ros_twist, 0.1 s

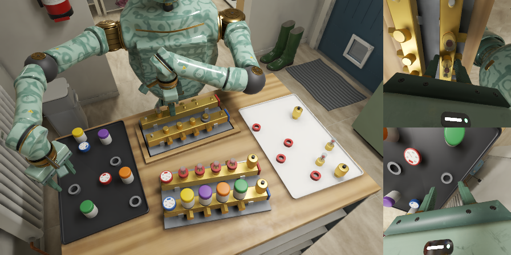R 649 -360 85, -1 0 -100, 87 -49 0, 52. L 391 -25 75, 0 0 -100, -99 -12 0, 38. Base. Camera 1055 15 767, -63 3 -78, 10 99 -4

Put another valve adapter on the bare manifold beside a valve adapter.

right_twist: {linear: {x: 0.000, y: 0.000, z: 0.000}, angular: {x: 0.00, y: 0.00, z: 0.00}}
right_gripper: {position: 0.052}
left_twist: {linear: {x: 0.004, y: 0.006, z: 0.001}, angular: {x: -0.04, y: 0.01, z: 2.02}}
left_gripper: {position: 0.038}
cmd_vel: {linear: {x: 0.000, y: 0.000}, angular: {z: 0.00}}
